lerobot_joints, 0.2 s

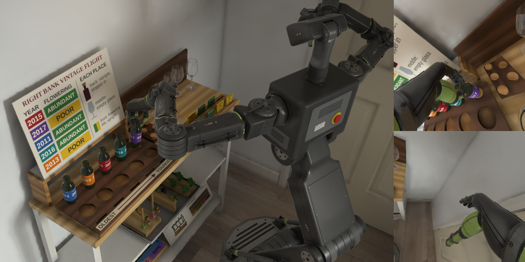R joints 102 78 -60 129 -96 105 -119, 365 -331 331, 0 0 -100, 96 -27 0, 96, tips 15 -12 123, 21 106 124, 4 106 125, -13 107 122, -28 104 102. L joints 99 84 -104 117 47 -71 66, 458 454 145, 4 15 -99, -89 -44 -10, 15, tips 15 -30 125, 24 -58 125, 6 -62 125, -10 -43 56, -22 -42 51. Torso joints 431. Base. Camera -748 1101 1256, 60 -47 -65, -59 -81 4
{"right_j1.pos": 101.7, "right_j2.pos": 78.2, "right_j3.pos": -60.1, "right_j4.pos": 129.3, "right_j5.pos": -96.2, "right_j6.pos": 104.8, "right_j7.pos": -118.8, "right_grip.pos": 100, "right_thumb_x.pos": 15.0, "right_thumb_y.pos": -12.0, "right_thumb_z.pos": 123.1, "right_index_x.pos": 21.1, "right_index_y.pos": 105.7, "right_index_z.pos": 124.2, "right_middle_x.pos": 4.0, "right_middle_y.pos": 106.3, "right_middle_z.pos": 125.3, "right_ring_x.pos": -12.5, "right_ring_y.pos": 106.7, "right_ring_z.pos": 121.6, "right_little_x.pos": -28.1, "right_little_y.pos": 104.4, "right_little_z.pos": 102.2, "left_j1.pos": 99.1, "left_j2.pos": 84.0, "left_j3.pos": -103.5, "left_j4.pos": 116.6, "left_j5.pos": 47.1, "left_j6.pos": -70.7, "left_j7.pos": 65.7, "left_grip.pos": 15, "left_thumb_x.pos": 14.7, "left_thumb_y.pos": -30.4, "left_thumb_z.pos": 124.7, "left_index_x.pos": 23.7, "left_index_y.pos": -58.2, "left_index_z.pos": 125.5, "left_middle_x.pos": 6.1, "left_middle_y.pos": -61.9, "left_middle_z.pos": 125.2, "left_ring_x.pos": -10.1, "left_ring_y.pos": -43.0, "left_ring_z.pos": 55.8, "left_little_x.pos": -22.0, "left_little_y.pos": -42.1, "left_little_z.pos": 50.9, "t1.pos": 430.6, "forward.pos": 0.0, "left.pos": 0.0, "turn_left.pos": 0.0}

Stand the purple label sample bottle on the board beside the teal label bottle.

{"right_j1.pos": 101.7, "right_j2.pos": 78.2, "right_j3.pos": -60.1, "right_j4.pos": 129.3, "right_j5.pos": -96.2, "right_j6.pos": 104.8, "right_j7.pos": -118.8, "right_grip.pos": 100, "right_thumb_x.pos": 14.9, "right_thumb_y.pos": -12.0, "right_thumb_z.pos": 123.1, "right_index_x.pos": 21.1, "right_index_y.pos": 105.6, "right_index_z.pos": 124.2, "right_middle_x.pos": 3.9, "right_middle_y.pos": 106.3, "right_middle_z.pos": 125.3, "right_ring_x.pos": -12.6, "right_ring_y.pos": 106.7, "right_ring_z.pos": 121.6, "right_little_x.pos": -28.2, "right_little_y.pos": 104.3, "right_little_z.pos": 102.2, "left_j1.pos": 98.9, "left_j2.pos": 84.1, "left_j3.pos": -103.5, "left_j4.pos": 116.2, "left_j5.pos": 47.0, "left_j6.pos": -70.2, "left_j7.pos": 65.4, "left_grip.pos": 0, "left_thumb_x.pos": 15.5, "left_thumb_y.pos": -43.7, "left_thumb_z.pos": 121.2, "left_index_x.pos": 22.2, "left_index_y.pos": -52.8, "left_index_z.pos": 123.5, "left_middle_x.pos": 5.9, "left_middle_y.pos": -54.9, "left_middle_z.pos": 122.2, "left_ring_x.pos": -10.3, "left_ring_y.pos": -43.3, "left_ring_z.pos": 55.7, "left_little_x.pos": -21.6, "left_little_y.pos": -42.1, "left_little_z.pos": 50.8, "t1.pos": 430.6, "forward.pos": -0.1, "left.pos": 0.1, "turn_left.pos": 0.0}
